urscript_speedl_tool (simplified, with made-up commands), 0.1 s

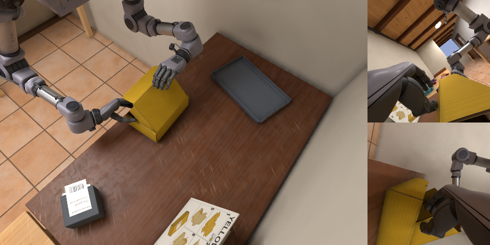R -171 865 512, 94 31 -16, 20 -13 97, 30, tips 15 24 125, 22 69 126, 5 69 125, -13 74 122, -35 79 109. L -66 765 599, -41 71 -58, 41 71 57, 31, tips 15 -23 124, 22 -69 125, 5 -69 125, -13 -70 121, -33 -70 109. Base. Camera 1769, 4 87 48, 100 -5 0

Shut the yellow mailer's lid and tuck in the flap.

right: speedl(in_tool([0.025, 0.012, -0.083, -0.43, 0.25, 0.16]), a=5)
right: rq_move(175)
right: set_thumb([0.000, 0.000, 0.000])
right: set_index([0.000, 0.000, 0.000])
right: set_middle([0.000, 0.000, 0.000])
right: set_ring([0.002, -0.017, 0.000])
right: set_little([0.000, 0.000, 0.000])
left: speedl(in_tool([0.000, 0.000, 0.000, 0.00, 0.00, 0.00]), a=5)
left: rq_move(165)
left: set_thumb([0.000, 0.000, 0.000])
left: set_index([0.000, 0.000, 0.000])
left: set_middle([0.000, 0.000, 0.000])
left: set_ring([0.000, 0.000, 0.000])
left: set_little([0.000, 0.000, 0.000])
set_base([0.000, 0.000, 0.00])
